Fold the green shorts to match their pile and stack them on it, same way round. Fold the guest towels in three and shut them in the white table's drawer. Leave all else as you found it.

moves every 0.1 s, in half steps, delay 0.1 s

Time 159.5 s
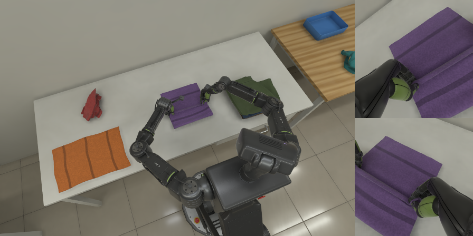C565 R541811422481585451453536581000t512551620i521555625m502559627r487549622l473551609e626759382 L490812402526593473527467410000t517454621i516438625m504444624r487447621l472445610e456752321

hold
R502498498502500500500 Lt504470482
R500498498506500499500t507516491i499485493m503489494r500504500l499504501 L500496500503500504500t502480489i504520493m500505497r500497500l500497500
R500498498510500498500t504495501i500499498m502499497r500508500l499512501 L500496500507500505500t499501499i504507497m500497499r500491500l499492500
R500498500516502499500t503479505i500510500m502506498r500518501l500514500 L500498502511500506500t497516503i503497500m500491501r500491500l500493500
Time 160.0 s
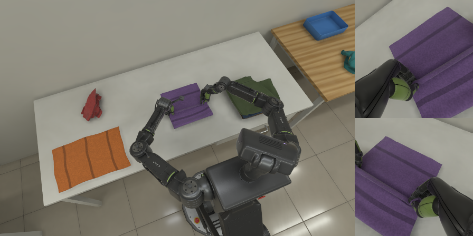C565 R541811422481586453453534581000t512551620i521555626m502559627r487550622l472552609e626759382 L490812402525593474527468409000t518454621i518438626m504444624r487446621l472444610e456752321

R498498500522504498500t503475505i499511500m501507498r500513500 L500498502514498508500t496519504i501495500m500490502r500491500l500491500
R498498498524504498500t504474505i499510500m501506499r500509499l501507499 L498496502516498509500t496518503l501493500
R498498498526504497500t501488501i499507500r500505499 L499496504518500511500t499507501m500497500
R498498500526506497500t500499500r500503500 L499498504518500511500t500501500
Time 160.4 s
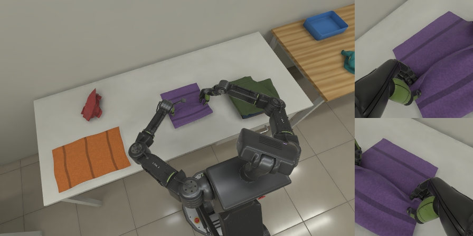C565 R540811423482592466455523587023t515528624i521565625m504567625r487565621l472566609e629759381 L490812404520597484530478407023t515472625i521434626m504434626r487435621l472433610e454752319

R498498498524504498500t499504500r500500501 L500498502516500509500t501498500
R498498498520502498500e502496502 L500498500512500508500m500501500
R498498498514502497500t500502500i500502501m500498500r500499500 L500498500509500504500
Ri500501501
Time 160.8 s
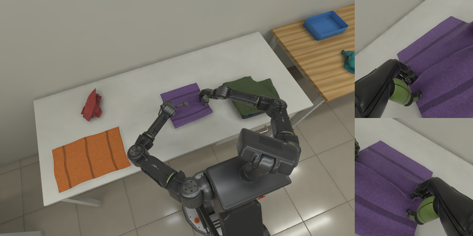C565 R540812424483597484458508591026t515527625i521567625m504569625r487567622l473568609e631759381 L489812405513599495531491405024t515473625i521434626m504434625r487434621l473432610e453753317

Rm500497499 L500498500502500502500
Rm501497499
Ri500499500
Rm500498500 L502498498
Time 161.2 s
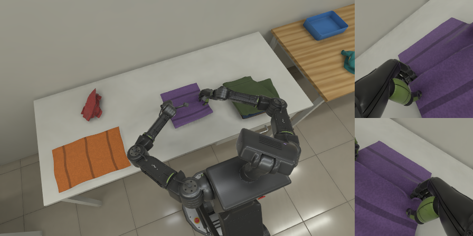C565 R540811424483598486459506591025t515528624i521568626m504567625r487567622l473568609e631759381 L489812406512599497531494405023t515472625i521434626m504435625r487434621l473432610e453754316

Rm500498500
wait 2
R499498504504500499500t500498500i500502500m500501500r500501500l500502500 L499498504502500502500t500501500i500499500m500498500r500498500l500499500
R496498509508500497500 L496498509505500503500
R493498516509500496500t500499500m500502499r500501500 L495500515505500505500
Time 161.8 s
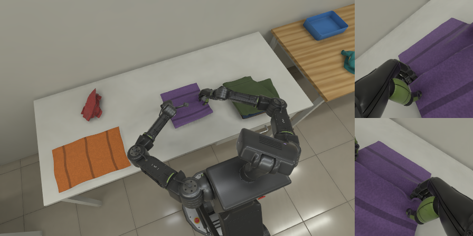C565 R539812425484598488459504591025t515527624i521567625m504566625r487567622l473569609e631759381 L489812406511599498531495405024t515473625i521433626m504434625r487433621l473431610e453754316

R490498522513500495500t500495500i500506500m500507499r500506500l500506500 L492500522507500507500t500505500i500495500m500495500r500495500l500495500
R489498527515500493500t500492500i500510500m500510500r500508500l500508500 L491498526509500506500t500508500i500492500m500492500r500492500l500492500
R487496527513500494500i500510500m500510500 L489496527509498506500e511498514
R487490527509500494500i500507500m500507500 L491490528e512490518
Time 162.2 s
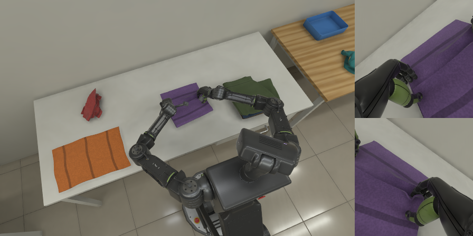C565 R537812431488599497459498591039t515521624i521575625m504574625r487574622l473576609e627759382 L486812412507600503531501405037t515479625i521427626m504427625r487426621l473425610e454754318

R489486528i500501500m500501500 L491484528
R489480528500500498500i500497500m500498501 L491480526498500500500
R489474527i500496500m500497501 L491474526
R489472527499500496500 L488472525498500500500
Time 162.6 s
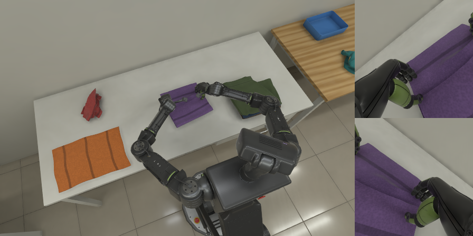C565 R535808437491600499459497591044t515518624i521577625m504577625r487575622l473578609e621757383 L484809418506600504531502405041t515481625i521425626m504425625r487424621l473423610e457752322

R491476526m500499500 L490474524498500498500
R489480527500500498500 L491480526
R489488528500502498500 L489488527498500498500
R489492530498502498500 L489492528
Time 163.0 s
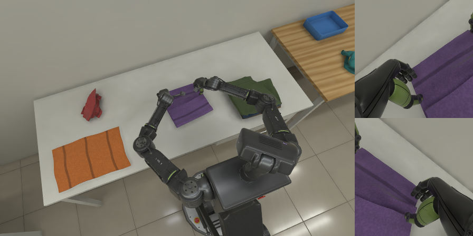C565 R532804443493600497459499591042t515518624i521575625m504575626r487575622l473578609e615754384 L482805424507600502531500405041t515481625i521425626m504425625r487424621l473423610e460750326

R489496530498500498500 L487494529498500498500
R491498530498500498500 L487498529496500499500
R491498530498500498500 L487498531496500499500
R490500532496500499500 L485498531496500499500
